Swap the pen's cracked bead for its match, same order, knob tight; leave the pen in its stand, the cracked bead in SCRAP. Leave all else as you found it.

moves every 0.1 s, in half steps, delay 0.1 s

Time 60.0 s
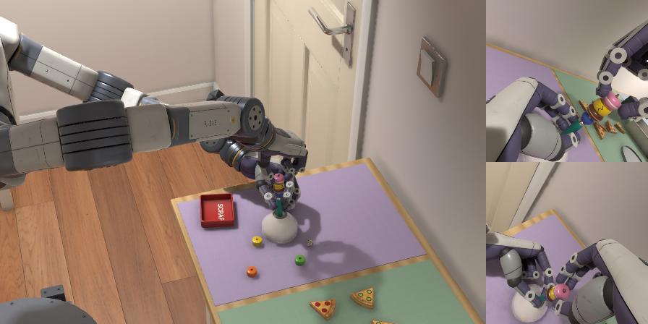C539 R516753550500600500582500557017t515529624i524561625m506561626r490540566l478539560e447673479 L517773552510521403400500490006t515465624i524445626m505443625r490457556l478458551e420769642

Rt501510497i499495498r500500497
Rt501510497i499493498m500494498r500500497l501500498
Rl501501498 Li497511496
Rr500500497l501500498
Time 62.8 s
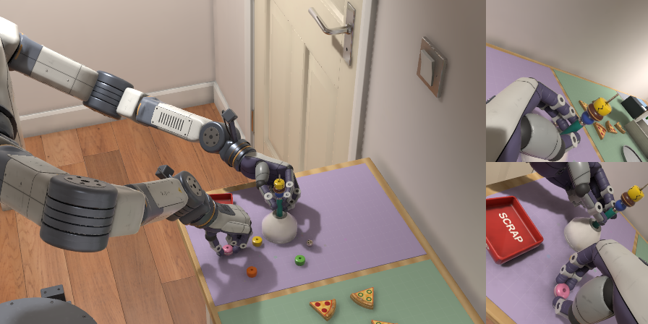C539 R491788535500600500587500550015t515531624i524560625m507560625r490542556l478542551e441693460 L517773552510521403400500490006t515465624i524445626m505443625r490457556l478458551e420769642

hold
Rt500505499i500498499m499497499
R500498500t500501500i500499500m500499500
Rt500498500i500502500m500502500
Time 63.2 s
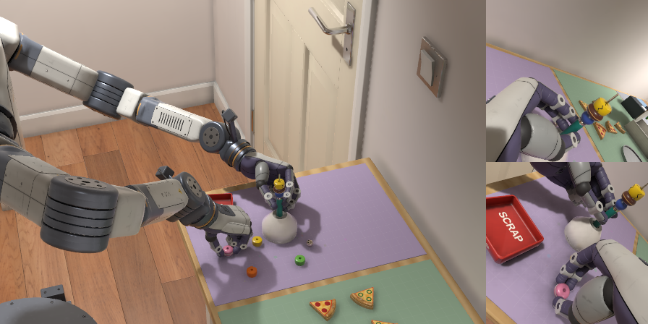C539 R491787535500600500587500550016t515530624i524561625m506560626r490542556l478542551e441693460 L517773552510521403400500490006t515465624i524445626m505443625r490457556l478458551e420769642

R500496500t500496500i500504500m501504500
R500484500t500493500i500509500m500510500r500499502l500499501
R501466504i500508500m500509500r500499506l501497503
R508438514500498500500t500497500m499505500r500499505l501498505
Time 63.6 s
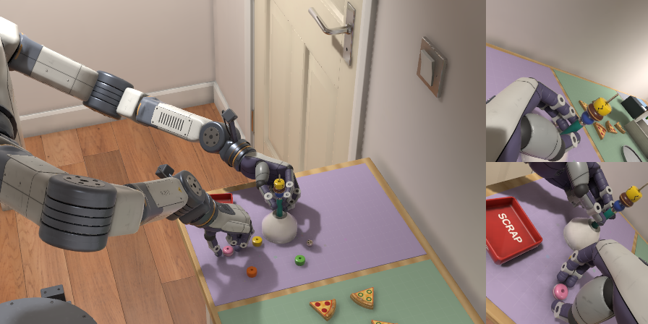C539 R491786535500600500587500550028t515525624i524567625m507567626r490541557l478541552e441692460 L517773552510521403400500490006t515465624i524445626m505443625r490457556l478458551e420769642

R516416524l501499503
R523400535500496500500r500500502l500500502
R525394541500494500500r500500502l500501503 Lt502482494i497512495m501507497
R527392542500494500500r500500502
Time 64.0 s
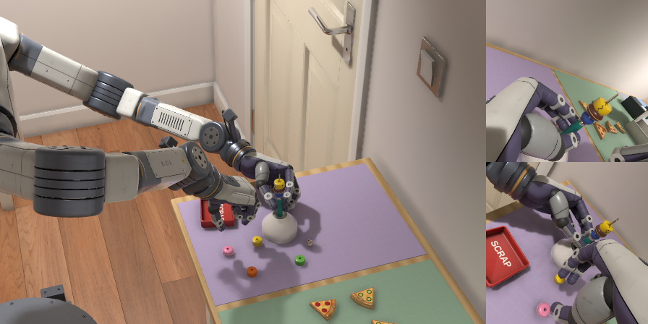C539 R494770540500600500586500551032t515523624i524570625m506570626r490541562l478539556e439681464 L517773552510521403400500490006t515465624i524445626m505443625r490457556l478458551e420769642

R531392541500494500500r500500502l501500503
R543404539500494500500r500500502
R559420535500494500500r500500502
R577456525501494502500
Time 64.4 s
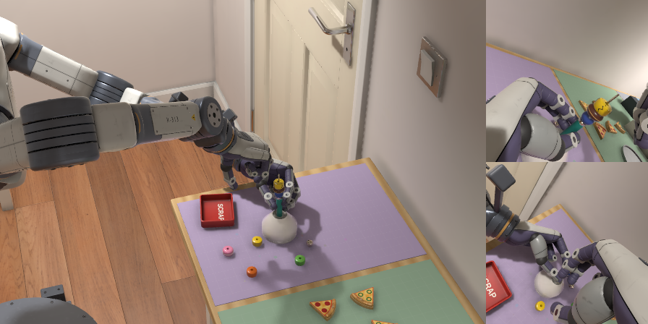C539 R501750548500600500584500555032t515523624i524570625m506570626r490541565l479539559e436667472 L517773552510521403400500490006t515465625i524445626m507443625r490457556l478458551e420769642

R584488514
R569526506
R545546503
R519552501
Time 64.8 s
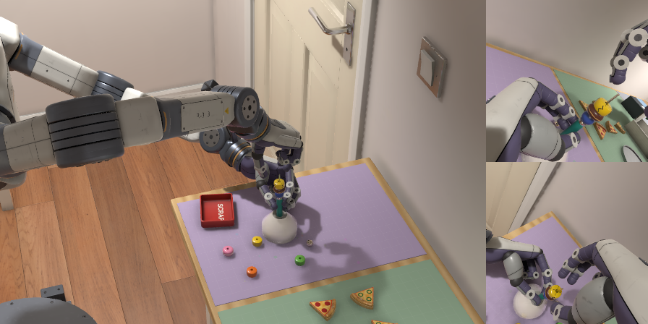C539 R514749550499600500582501557032t515523624i524570625m506570626r490541565l479539559e444670478 L517773552510521403400500490006t515466625i524445626m507444625r490457556l478458551e420769642

R508546500
R502528499
hold
hold
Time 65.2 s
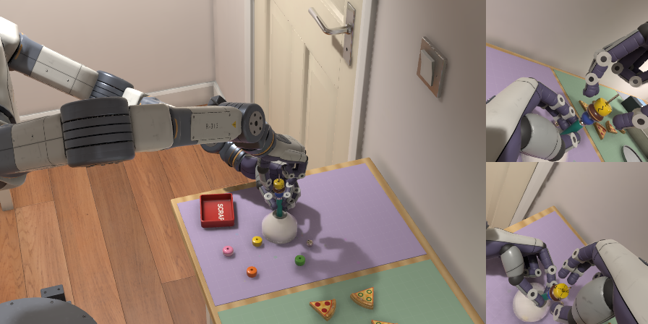C539 R516757550499600500582500557032t515523624i524570625m506570626r490541565l479539559e447673480 L517773552510521403400500490006t515466625i524445626m507444625r490457556l478458551e420769642

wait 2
Rt500505500i500496500m500495500
Li498511496m499506497
Ri500496500m500494500
Rt500504500i500496500m500494500
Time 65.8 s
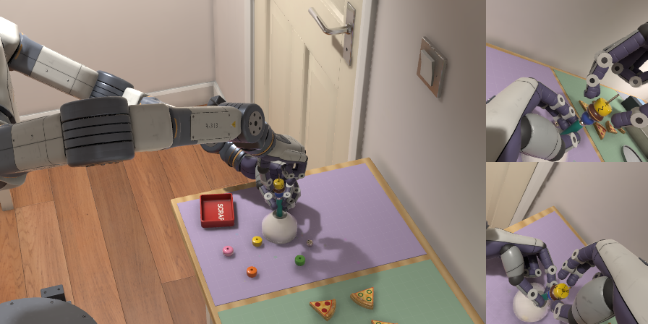C539 R516757550500600500582500557026t515526624i524567625m506567626r490541565l479539559e447673480 L517773552510521403400500490006t515466625i524445626m507444625r490457556l478458551e420769642

Ri500496500m500495500
Rt500504500i500495500m500494500
Rt500504500i500495500m500494500
Rt500499500i500495500m500499499
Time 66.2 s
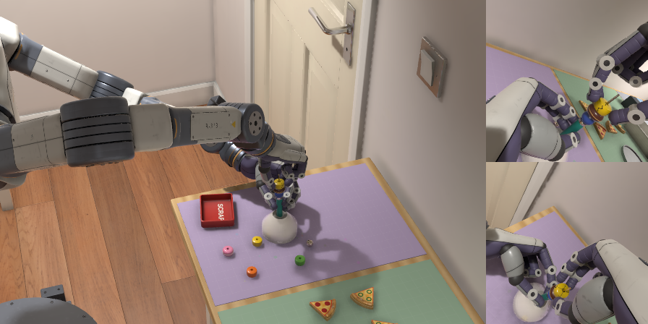C539 R516757550500600500582500557017t515530624i524562625m506561626r490541565l479539559e447673480 L517773552510521403400500490006t515466625i524445626m507443625r490457556l478458551e420769642

Ri500495500
Rt500506498i499499499m500496498
Rt501511498i499499499m500494499r500500498l500500498
Rt501511498i499499499m500494499r500500497
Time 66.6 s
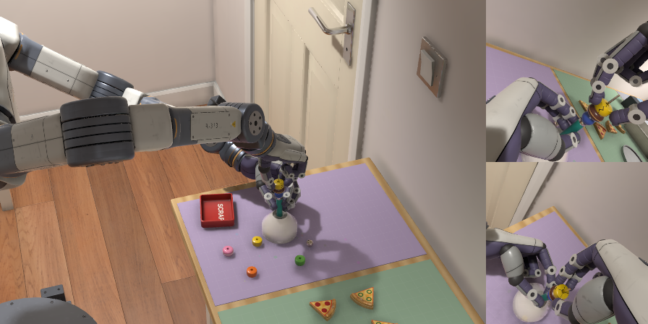C539 R516756550500600500582500557016t515529624i524559626m506559625r490541565l479539559e447673480 L517773552510521403400500490006t515466625i524445626m507443625r490457556l478458551e420769642

Ri499497499l501500497
Rt500508498i499496499r500500497
Rr500500497l501501498
R498502501t500509498l500500498
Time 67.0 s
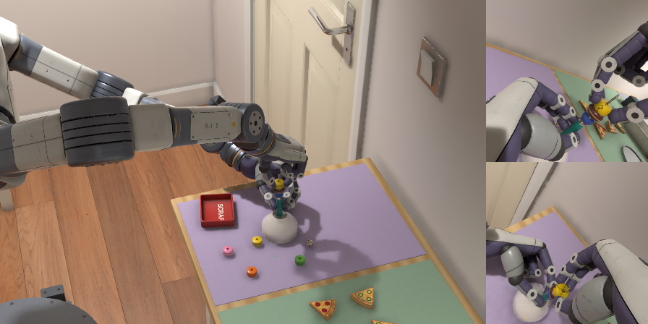C539 R516756550500600500582500557014t516531625i524560625m506559626r490540562l479539556e447673480 L517773552510521403400500490006t515466625i524445626m507443625r490457556l478458551e420769642

Rr500500497l500500498
Rt500509497m500494497l500500498
R500502500t500511497i499495498r500501497l500501498
Rt500512496m500493497l500501498
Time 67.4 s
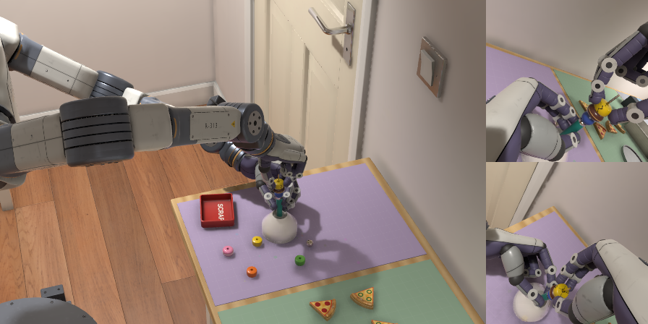C539 R516756550500600500582500557014t516531624i524560625m506559626r490540559l479540553e447673480 L517773552510521403400500490006t515466625i524445626m507444625r490457556l478458551e420769642

hold
Rr500501499l500501499 Lt503481494
Rl500501499
hold
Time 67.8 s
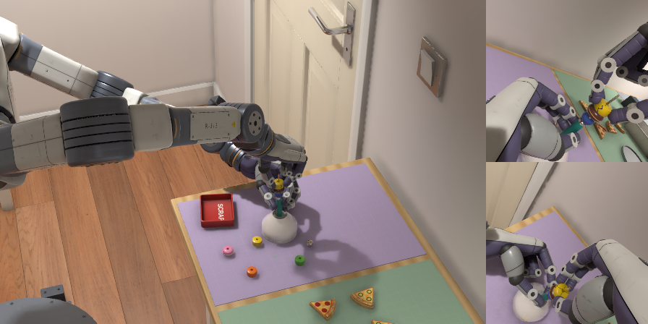C539 R516757550500600500582500557013t516531624i523560625m507558626r490542557l478541552e447673480 L517773552510521403400500490006t515466625i524445626m507444625r490457556l478458551e420769642

R500500500r499501499
R500486500
R498470499
R498452501
R494446502500498500500
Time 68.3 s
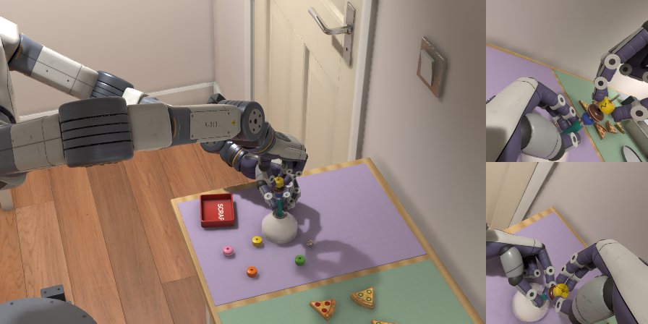C539 R516754550500600500582500557013t516531624i523560625m507559626r489543556l478542551e447672479 L517773552510521403400500490006t515466625i524445626m507444625r490457556l478458551e420769642

R481456508
R463476515500496500500
R440504524500492500500e487492491
R426528531500490500500e495504489
